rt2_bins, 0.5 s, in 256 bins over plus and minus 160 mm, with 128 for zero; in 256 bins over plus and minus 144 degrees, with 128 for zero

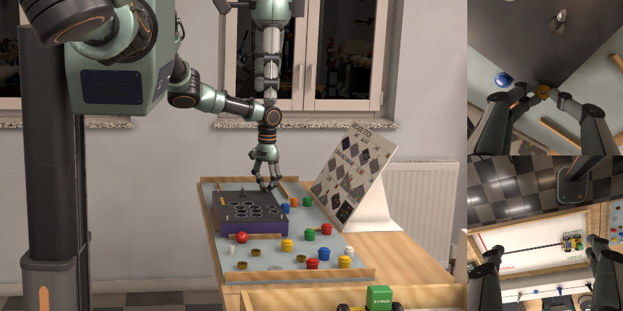R 330 -397 535, 0 0 -100, 0 100 0, 126, tips 0 -75 146, 12 74 147, -12 74 147. L 372 661 79, 1 1 -100, -72 69 0, 12, tips 0 15 143, 12 -16 146, -12 -12 145. Base. Camera 297 -1305 649, -2 97 -23, 100 2 2

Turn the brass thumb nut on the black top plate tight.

0 128 128 128 128 128 128 0 128 128 128 128 128 128 128 128 128 127 129 127 128 128 128 255 128 128 128 128 128 128 128 127 129 128 128 128
